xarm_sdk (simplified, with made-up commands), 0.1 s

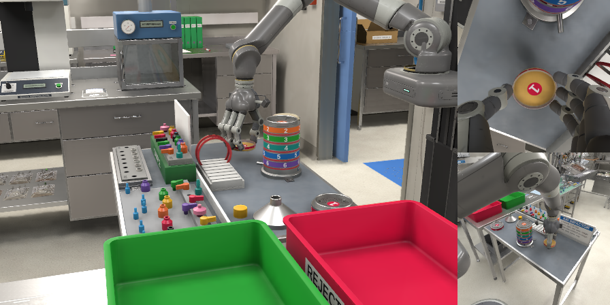R 628 -107 65, 2 1 -100, 83 56 3, 78, tips 0 -49 176, 30 42 178, 0 52 178, -30 43 178. Base. Camera 962 1497 539, -17 -94 -30, -98 18 -1
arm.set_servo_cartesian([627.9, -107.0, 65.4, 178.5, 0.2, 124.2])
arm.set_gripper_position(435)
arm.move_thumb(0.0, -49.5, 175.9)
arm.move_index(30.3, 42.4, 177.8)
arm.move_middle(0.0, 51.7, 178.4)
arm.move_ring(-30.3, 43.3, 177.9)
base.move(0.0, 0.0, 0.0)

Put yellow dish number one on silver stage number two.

arm.set_servo_cartesian([621.5, -96.8, 114.2, 178.4, -0.3, 119.7])
arm.set_gripper_position(351)
arm.move_thumb(0.0, -39.5, 174.9)
arm.move_index(30.3, 41.6, 177.6)
arm.move_middle(0.0, 38.9, 177.4)
arm.move_ring(-30.3, 41.6, 177.5)
